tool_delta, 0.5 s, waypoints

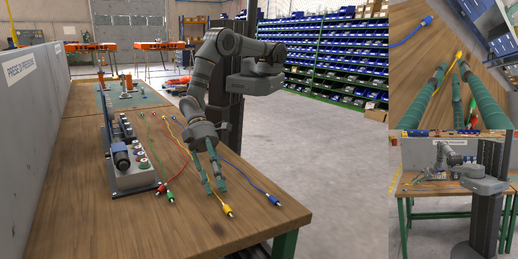R 62 401 578, 24 58 -78, 18 -81 -55, 36. Base. Camera 432, 0 36 93, 100 1 0

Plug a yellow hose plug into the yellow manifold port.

R497512513499501501488 B500500500
